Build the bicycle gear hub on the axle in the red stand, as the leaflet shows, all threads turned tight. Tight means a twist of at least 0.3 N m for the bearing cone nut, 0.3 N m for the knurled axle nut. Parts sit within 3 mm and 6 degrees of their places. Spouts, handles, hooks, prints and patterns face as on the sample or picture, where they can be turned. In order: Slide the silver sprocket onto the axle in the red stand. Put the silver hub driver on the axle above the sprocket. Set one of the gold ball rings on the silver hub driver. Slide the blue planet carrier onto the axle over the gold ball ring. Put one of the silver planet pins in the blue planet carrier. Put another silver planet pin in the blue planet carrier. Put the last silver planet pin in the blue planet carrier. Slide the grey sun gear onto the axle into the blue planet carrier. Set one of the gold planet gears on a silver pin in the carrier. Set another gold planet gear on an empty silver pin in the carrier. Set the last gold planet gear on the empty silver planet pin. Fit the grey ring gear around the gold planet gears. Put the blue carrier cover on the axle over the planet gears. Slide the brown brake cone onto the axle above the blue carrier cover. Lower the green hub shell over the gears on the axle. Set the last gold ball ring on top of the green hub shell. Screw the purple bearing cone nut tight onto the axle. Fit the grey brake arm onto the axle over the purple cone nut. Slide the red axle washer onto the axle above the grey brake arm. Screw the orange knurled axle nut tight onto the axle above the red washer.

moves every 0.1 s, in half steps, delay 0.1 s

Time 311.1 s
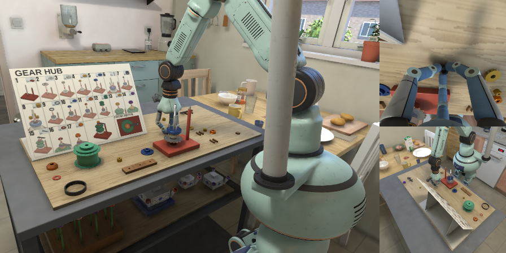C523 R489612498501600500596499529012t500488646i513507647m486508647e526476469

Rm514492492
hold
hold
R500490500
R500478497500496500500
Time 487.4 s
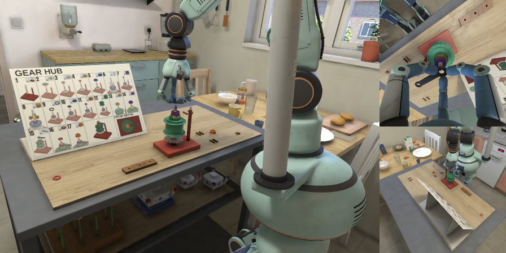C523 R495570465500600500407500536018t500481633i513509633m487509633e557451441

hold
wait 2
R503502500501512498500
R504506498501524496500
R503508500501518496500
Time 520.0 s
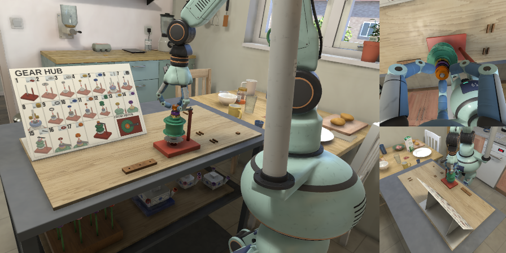C523 R496576465500600500599500513031t500476632i520511632m480512633e554452442

R500500500500392500500
R500500500500392500500
R500500500500390500500
R500500500500390500500
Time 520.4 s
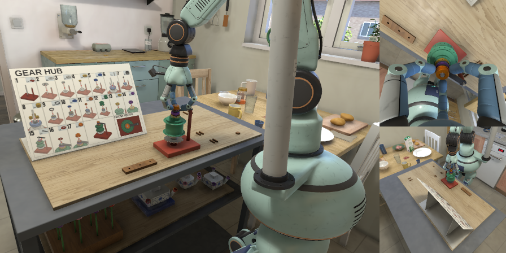C523 R496576465500600500558500581031t500476632i520511632m480512633e554452442

R500500500500394500500
R500500500500392500500
R500500500500392500500
R499500502502392501500
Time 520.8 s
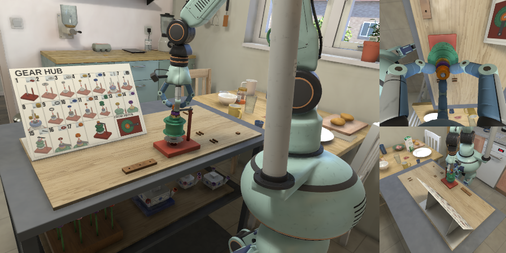C523 R496576465500600499481501598031t500476632i520511632m480512633e554452442

R499500502502392501500
R500500500501390498500
R500500500501394498500
R498500499500392500500
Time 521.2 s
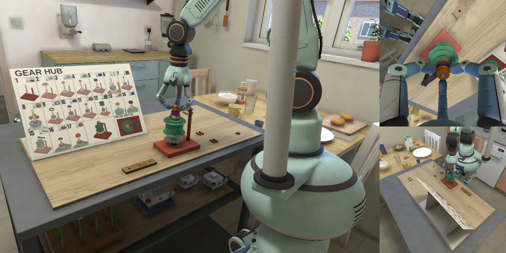C523 R496576465500600500416500554031t500476632i520511632m480512633e554452442

R500500500500390500500
R500500500501392498500
R500500500501390498500
R500498500500392500500
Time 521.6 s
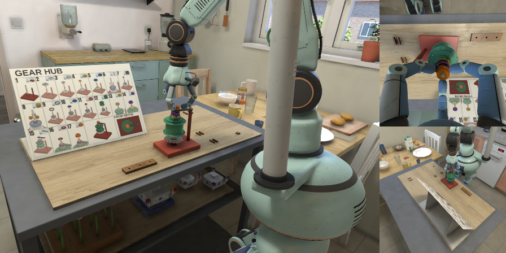C523 R496576465501600500403501474031t500476632i520511632m480512633e554452442

R500498500500392500500
R500500500502394501500
R500500500502392501500
R500500500500392500500
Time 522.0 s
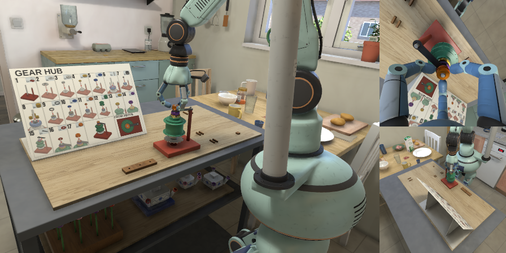C523 R496575465500600500452500412031t500476632i520511632m480512633e554452442

R500500500501392498500
R500500500501390498500
R500500500500390500500
R500500500500390500500
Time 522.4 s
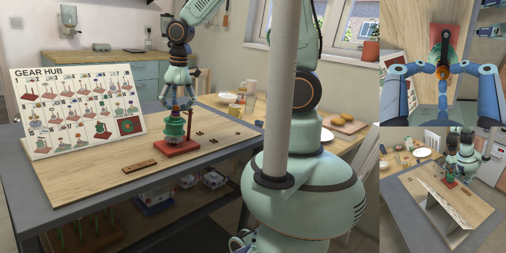C523 R496575465501600500531500405031t500476632i520511632m480512633e554452442

R500500500502400501500
R498500499500438500500
R500500500500478500500
hold
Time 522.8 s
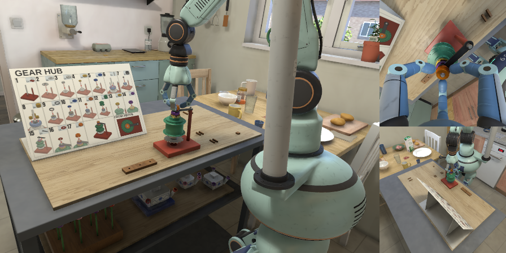C523 R496575465501600500579499438031t500476632i520511632m480512633e554452442

Rt500506500i496498500m505497499
hold
Rm504497500
Rt500504500i496498500m504498500
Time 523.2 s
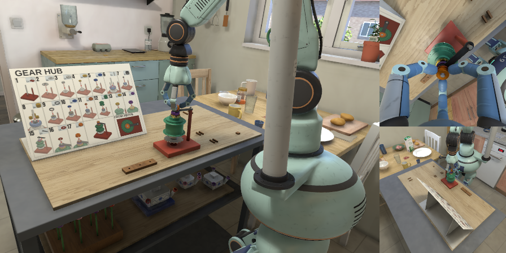C523 R496575465500600500579500438023t500481633i517510632m483510632e554452442

Rt500498500i496498500m499500500
Rt500499500i499500500m501499500
Rt500503497i495498496m506497496
Rt500507496i492496494m510495494
Rt500504498i495497496m507497496
Ri493496496m508496496
Rt500504498i492496495m509495495
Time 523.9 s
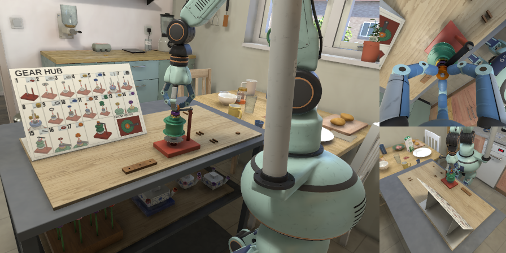C523 R496575465500600500579500438021t500482632i516509632m484509633e554452442

Rt500505497i491496494m510495494
hold
R500500500500506500500
R500500500500544500500i493496496
R500500500500586500500
R500500500500606500500i492497495m510493493
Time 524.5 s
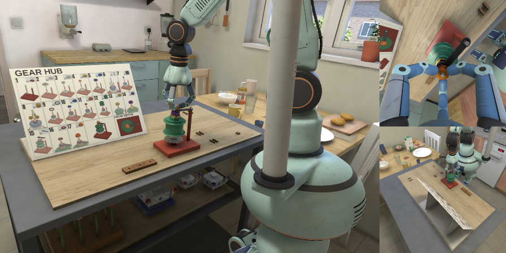C523 R496575465500600500563500422020t500482632i515508632m484510632e554452442

R499500502500610500500t500506496i490497494m511492492
R500500500500608500500t500507496i489496493m512492491
R500500500498608499500i488496493m512491491
R500500500498610499500
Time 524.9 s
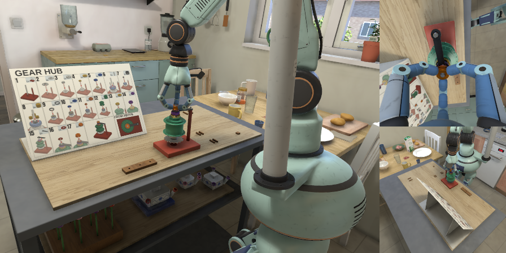C523 R496575465500600500486500401019t500482631i515508631m484510632e554452442

R500500500500608500500
R500500500500608500500
R500500500498608499500
R500500500498608499500
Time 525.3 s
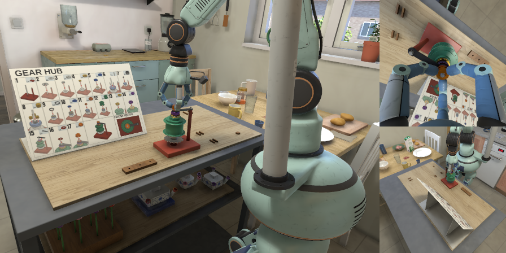C523 R496576465500600500418500443019t500482632i515508631m484510632e554452442

R500500500500608500500
R500500500500608500500
R500500500499608502500
R500500500497608500500
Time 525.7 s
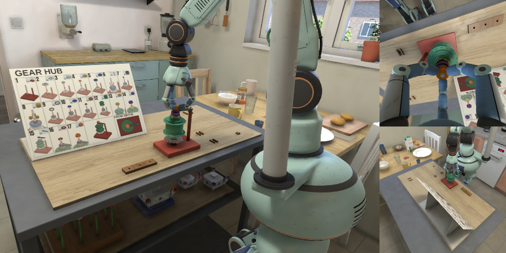C523 R496576465500600500402500520019t500482632i515508632m484510632e554452442

R500500500497610500500
R500500500500608500500
R500500500500606500500
R500500500499608502500
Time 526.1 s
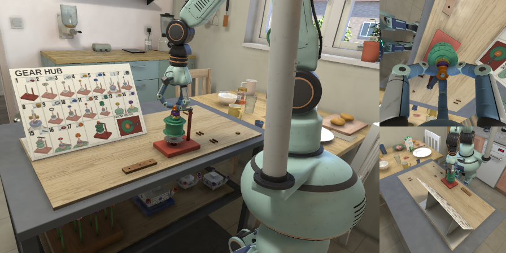C523 R496576465501600501448500586019t500482632i515508632m484510633e554452442

R500500500499608502500
R500500500499610502500
R500500500499610502500i489496493m513491490
R500500500499608502500
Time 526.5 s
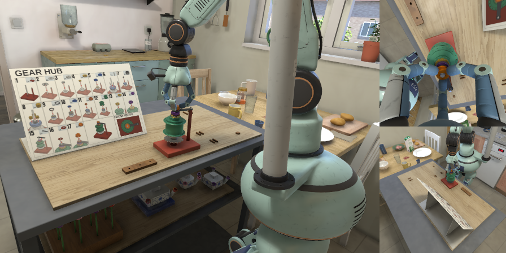C523 R496576465500600500526500596019t500482632i515508632m484510632e554452442

R500500500500610500500
R500500500500610500500
R500500500499608502500
R500500500499608502500
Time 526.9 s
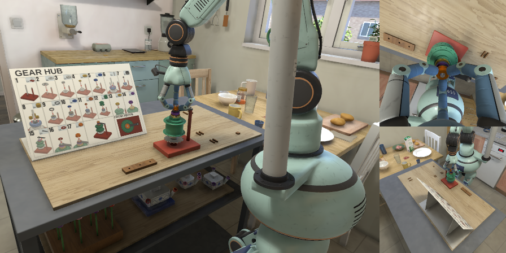C523 R496576465501600500589499546019t500482632i515508632m484509632e554452442

R500500500500600500500
R498500499500562500500
R500500500502522501500
hold
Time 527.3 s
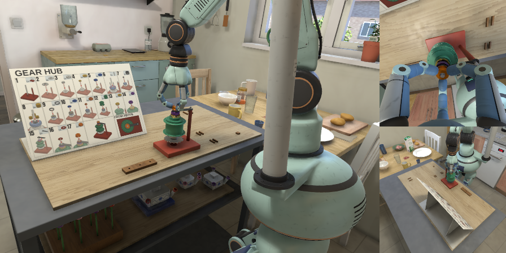C523 R496576465501600499599499489019t500482632i515508632m484509632e554452442

Rt500506497i491498495m512492491
Rt500503498i494499497m508495494
Rt500501499i498500499m503498498
Rt500499500i501500500m499501500
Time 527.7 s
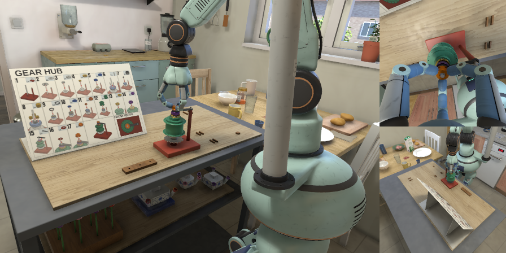C523 R496576465500600500599500489020t500482632i514509632m483509632e554452442

Rt500497500i503501500m497502500
Rt500496500i504502500m496502500
Rm497502500
hold
Ri502501500
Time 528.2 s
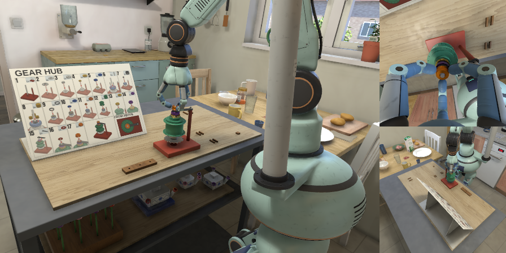C523 R496576465500600500599500489029t500477632i519511632m480511632e554452442

hold
hold
Rt500499501i501500501
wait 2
R500500500500454500500
R500500500500410500500
R500500500500394500500
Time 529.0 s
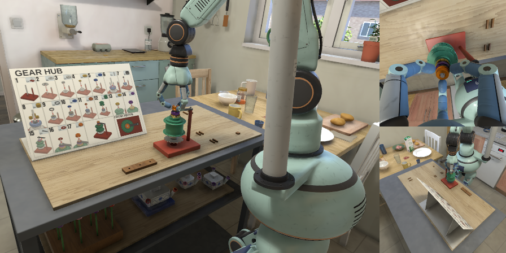C523 R496576465500600500600500503031t500476633i521512633m480511633e554452442

R500500500501392498500
R500500500501392498500
R500500500500394500500
R499500502500390500500
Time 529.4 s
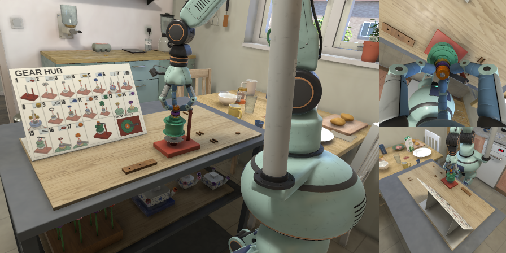C523 R496576465501600500567499574031t500476633i521511633m480512633e554452442

R499500502502392501500
R500500500500390500500
R501500498500390500500
R500500500500390500500
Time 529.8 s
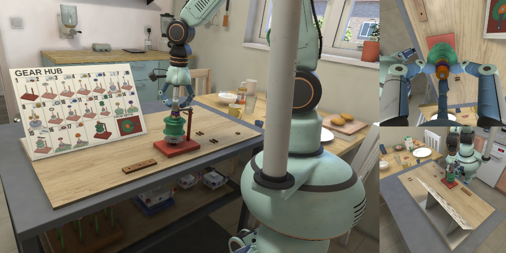C523 R496576465500600500492500600031t500476633i521511633m480512633e554452442

R500500500500390500500
R500500500500392500500
R500500500502394501500
R500500500503394500500
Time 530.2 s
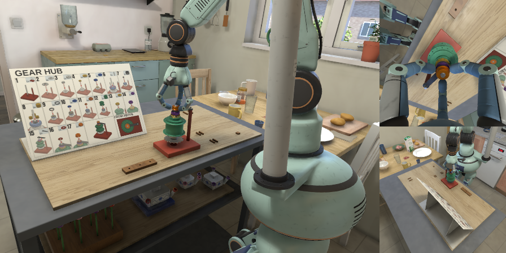C523 R496576465500600499421500561031t500476633i521511633m480512633e554452442

R500500500501392498500
R500500500501390498500
R500500500500390500500
R500500500500392500500
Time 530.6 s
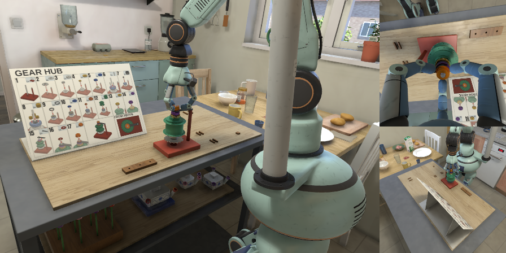C523 R496576465500600500401500484031t500476633i521511633m480512633e554452442

R500500500500394500500
R500500500502390501500
R500500500502390501500
R500500500503390500500
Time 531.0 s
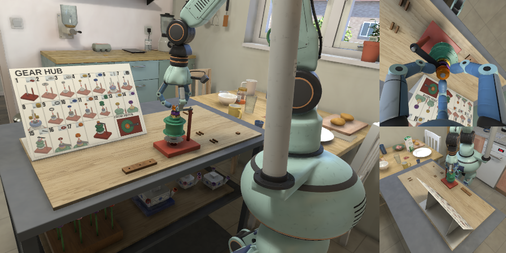C523 R496576465500600499443499418031t500476633i521511633m480512633e554452442

R500500500501390498500
R500500500501392498500
R500500500500394500500
R500500500502392501500
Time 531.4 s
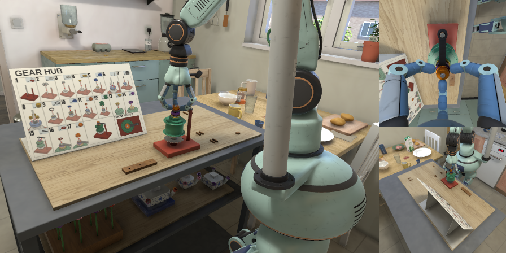C523 R496576465501600500522500403031t500476633i521511633m480512633e554452442

R500500500502400501500
R500500500500436500500
hold
R500500500500496500500
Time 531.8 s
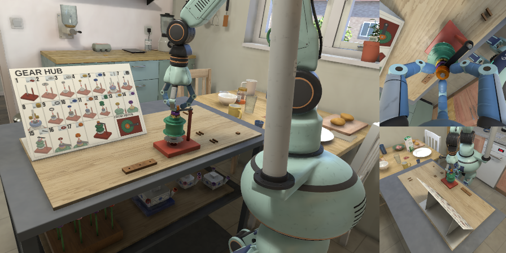C523 R496576465500600500578500438031t500476633i521511633m480512633e554452442

Rt500506500i495498500m504498500
hold
Ri495498500m504498500
Rt500504500i495497500m504498500
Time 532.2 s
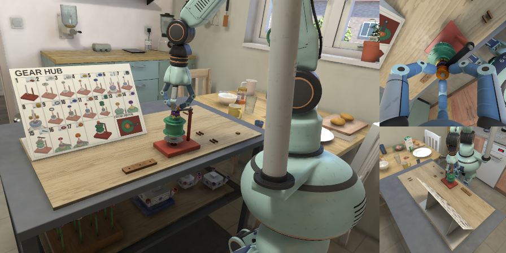C523 R496576465500600500579500439025t500480633i518510633m482510633e554452442

R500500500t500499499i498498499m504498500
Rt500500499m501500500
Rt500504497i494496495m505497496
Rt500507496i490495493m509495494
Rt500506497i491495494m507496495
Rt500506496i490494493m509495494
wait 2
R500500500500546500500
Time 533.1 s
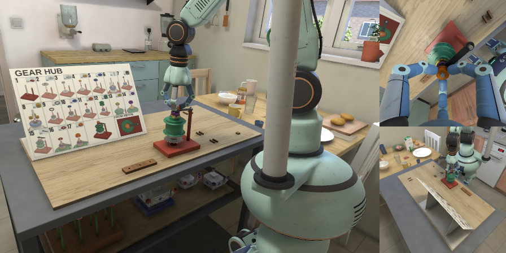C523 R496576465500600500579500439021t500481633i516509633m484509633e554452442

R500500500500592500500
R500500500500608500500t500507496i489494493m509494493
R500500500499608502500t500508496i488493492m511493492
R500500500497610500500t500509495i487493491m512493491
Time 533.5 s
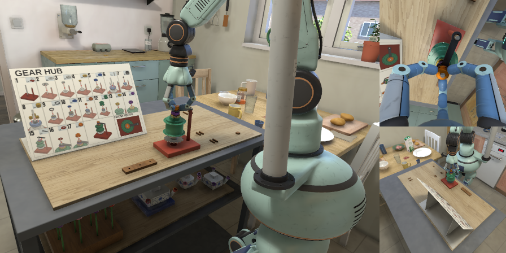C523 R496576465500600500537500407021t500481633i516509633m484509633e554452442

R500500500498610499500i486492490
R500500500498608499500m513492490
R500500500500608500500
R500500500500608500500
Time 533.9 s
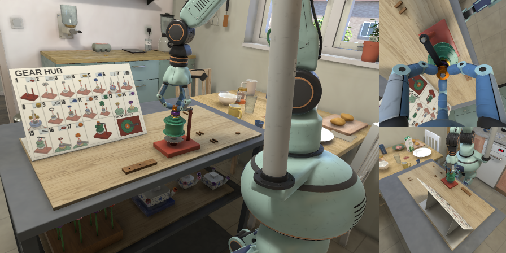C523 R496576465500600500457500410021t500481633i516509633m484509633e554452442

R500500500499608502500
R500500500499610502500
R500500500499608502500
R500500500498608499500
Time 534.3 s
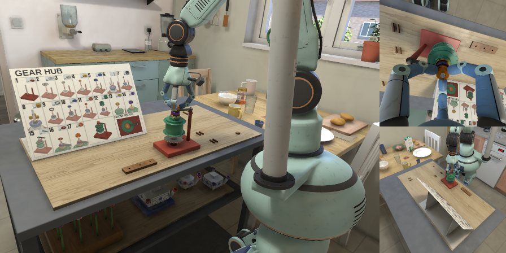C523 R496576465500600500404500470021t500481633i516510633m484509633e554452442

R500500500498610499500
R500500500499608502500
R500500500499610502500
R500500500500608500500
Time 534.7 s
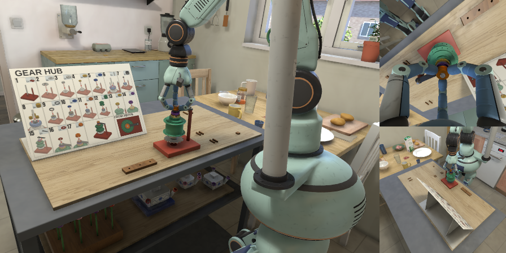C523 R496576465500600500413500549021t500481633i516509633m484509633e554452442

R500500500500610500500
R500500500500608500500
R500500500499610502500
R500500500499608502500
